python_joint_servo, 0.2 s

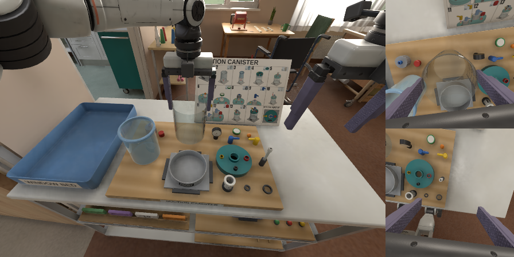R joints 119 57 -94 105 -68 105 -128, 408 -280 274, 0 0 -100, -2 -100 0, 128. L joints 115 1 -119 54 127 -85 44, 561 34 204, 0 0 -100, -1 -100 0, 119. Torso joints 332. Base. Head 3 45. Camera 152 4 503, 71 3 -71, 5 -100 0
right.servo_j([2.085, 0.996, -1.641, 1.841, -1.195, 1.840, -2.232])
right.gripper.move(0.128)
left.servo_j([2.010, 0.025, -2.073, 0.942, 2.212, -1.476, 0.759])
left.gripper.move(0.119)
torso.move(0.332)
base.move(0.000, 0.000, 0.000)
head.move(0.046, 0.785)

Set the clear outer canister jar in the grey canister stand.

right.servo_j([2.084, 0.998, -1.642, 1.844, -1.197, 1.838, -2.231])
left.servo_j([2.057, 0.088, -2.012, 1.086, 2.182, -1.487, 0.527])
left.gripper.move(0.113)
torso.move(0.333)
head.move(0.044, 0.783)
